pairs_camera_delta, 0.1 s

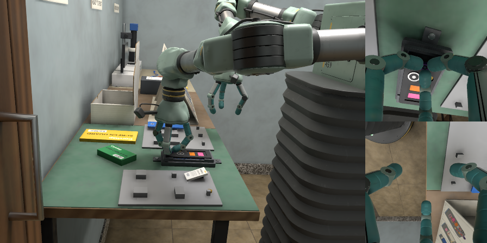R 139 -44 1086, -7 95 29, -90 -19 39, 76, tips 0 -46 146, 40 23 147, -39 23 147. L -35 84 900, -7 95 30, -76 -24 61, 9, tips 0 11 132, 12 -6 133, -11 -8 133. Base. Camera 1235, 7 -95 -29

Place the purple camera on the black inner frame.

R: position x=+0 y=+0 z=+0 rotation rx=+0.1 ry=+0.0 rz=+0.0 thumb thumb_x=+0 thumb_y=+0 thumb_z=+0 index index_x=+0 index_y=+0 index_z=+0 middle middle_x=+0 middle_y=+0 middle_z=+0 | L: position x=+0 y=+3 z=+0 rotation rx=+0.0 ry=+0.0 rz=-0.1 grip=+8 thumb thumb_x=+0 thumb_y=+5 thumb_z=+0 index index_x=+4 index_y=-2 index_z=+0 middle middle_x=-4 middle_y=-2 middle_z=+0 | base forward=+0 left=+0 turn_left=+0.0
